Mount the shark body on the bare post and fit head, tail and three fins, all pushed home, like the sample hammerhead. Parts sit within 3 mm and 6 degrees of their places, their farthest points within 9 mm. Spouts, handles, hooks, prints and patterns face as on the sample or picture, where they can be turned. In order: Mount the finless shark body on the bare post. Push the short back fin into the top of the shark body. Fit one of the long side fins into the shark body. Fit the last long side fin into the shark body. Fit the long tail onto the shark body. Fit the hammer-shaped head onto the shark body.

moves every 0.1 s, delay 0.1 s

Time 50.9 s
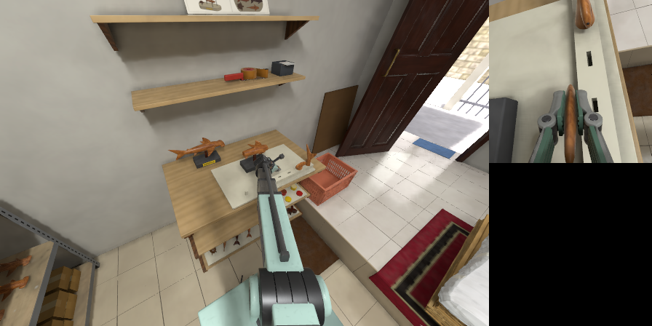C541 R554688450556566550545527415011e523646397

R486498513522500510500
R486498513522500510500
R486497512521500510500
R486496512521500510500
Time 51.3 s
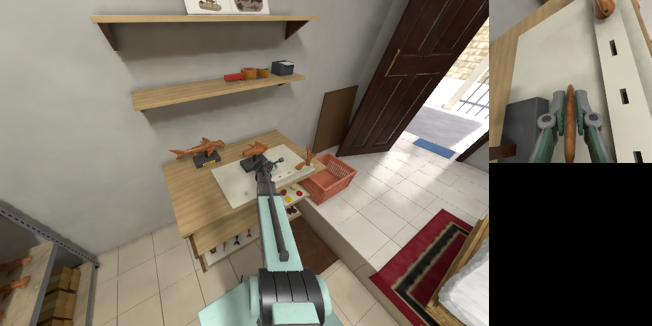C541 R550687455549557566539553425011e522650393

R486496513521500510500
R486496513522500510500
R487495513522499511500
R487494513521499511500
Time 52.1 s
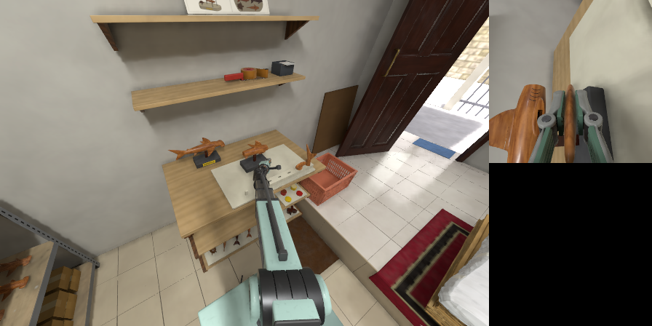C541 R541684464537528589521590463011e520661390

R490493513519498512500
R492494512518498512500
R493495510516498511500
R494496509513498510500
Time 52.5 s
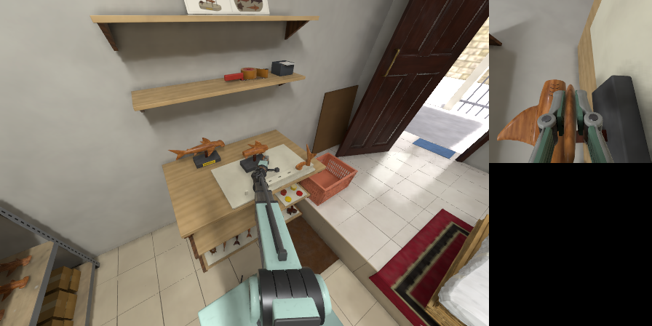C541 R537682468532512594508598485011e520667391

R495498507509498507500
R496499506506499504500
R498499504
hold
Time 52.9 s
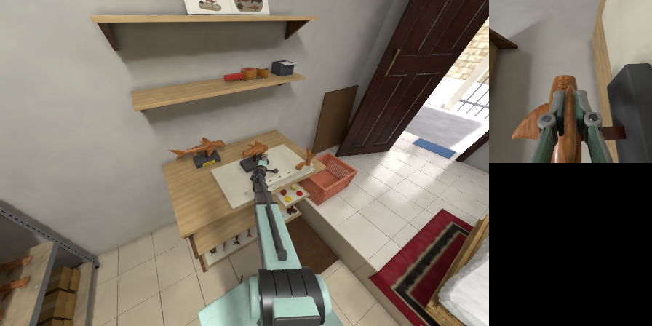C541 R535681471530503595499600497011e519670393

hold
hold
R500501502500498500500
R500502504501497500500
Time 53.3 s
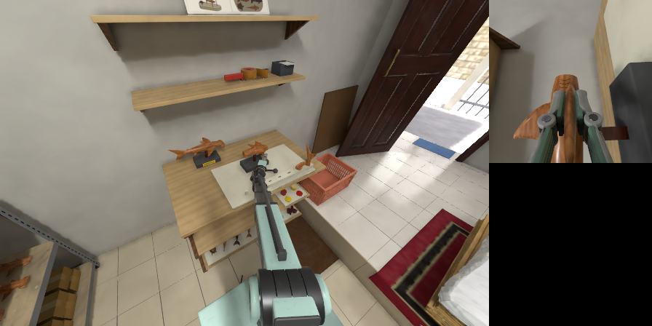C541 R535680472530502595499600499011e519671394

R500502505
R499501505
R497500506
R496500507500499500500
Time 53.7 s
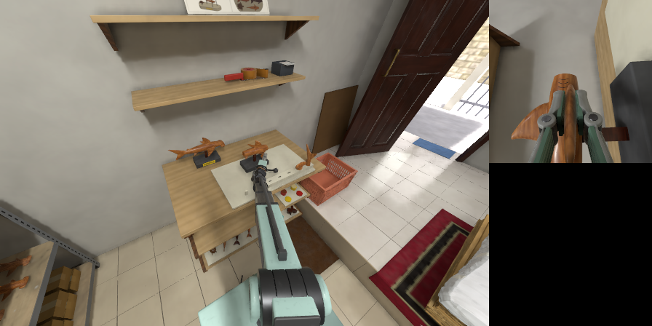C541 R535681473527501596499600499011e520672395

R496502509499498500500
R496504510499497499500
R496505511498497499500
R494506513
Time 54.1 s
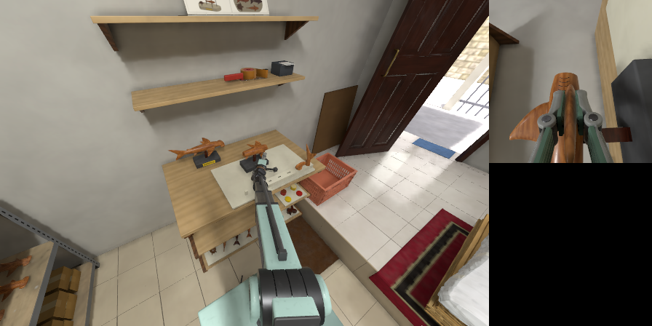C541 R534681475525501597499600500011e520672397

R492506515
R492507516
R492506515
R492506514
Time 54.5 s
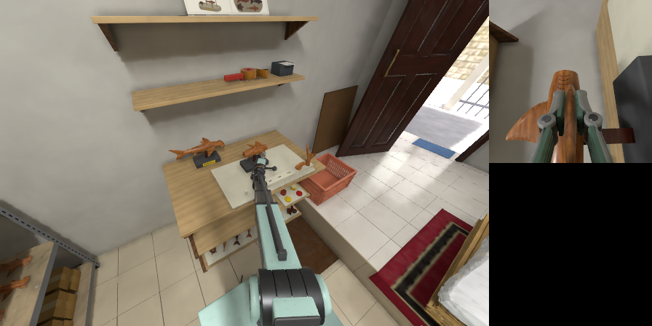C541 R533681478525500597499600500011e519672400

R493506512
R495506509
R498503505
R500500501
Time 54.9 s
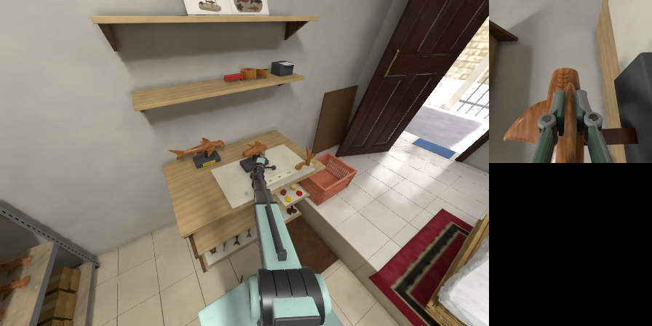C541 R532681480525500597499600500011e518672402

R501499499
R501499498
R501499498
hold
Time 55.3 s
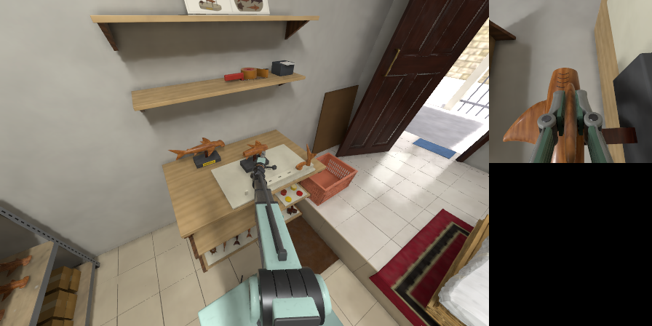C541 R533681478525502597500600498011e519671400

hold
R500500499500499500522
hold
hold
hold
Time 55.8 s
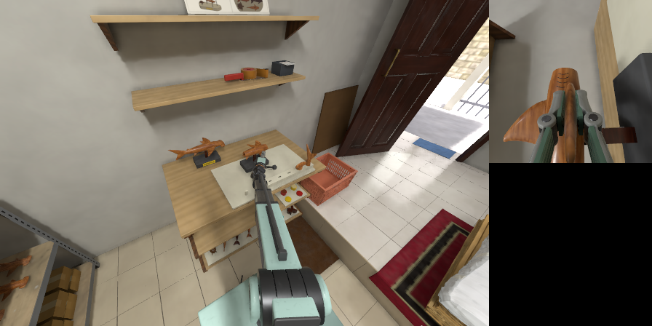C541 R533681479524502597500600498011e520671400

R500500498
R499500496
R497499488
R495499480
R494500470498502502500
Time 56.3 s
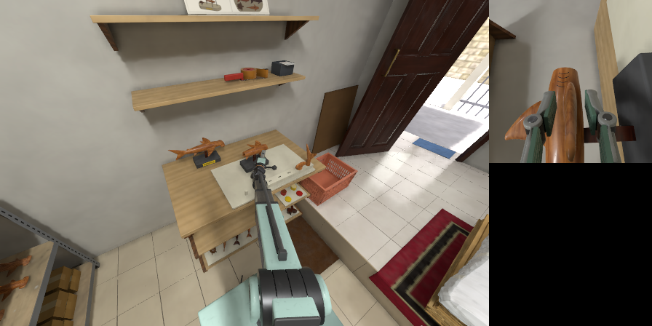C541 R532680477524502597500600498033e520671399

R496500467495504504500
R504500474491507507500
R514500486488510509510
R524501496486511511500
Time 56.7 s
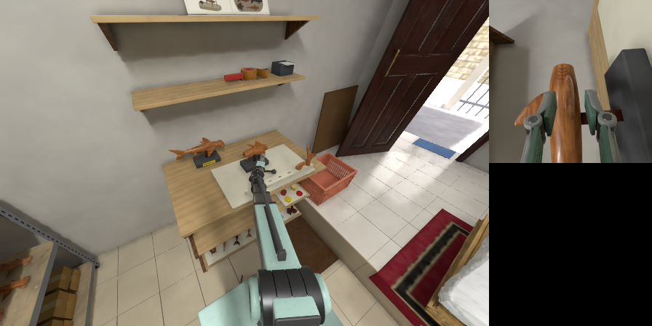C541 R531680467527508596496600493033e517667389

R531500501485511512500
R538499503485510513500
R544497505485510513500
R548496506484510513500
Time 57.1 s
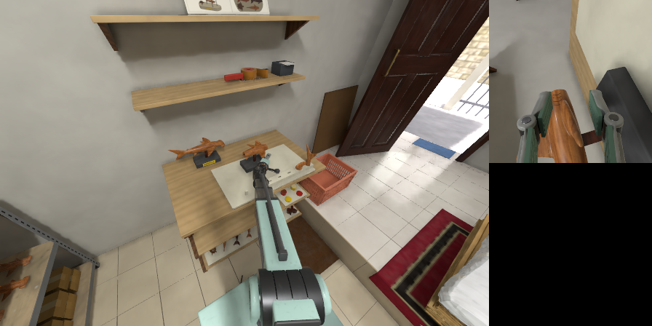C541 R541680466537528589480596478043e521658392

R551494507484510514500
R552492507484510514500
R554491507484510515500
R555490507484509515500
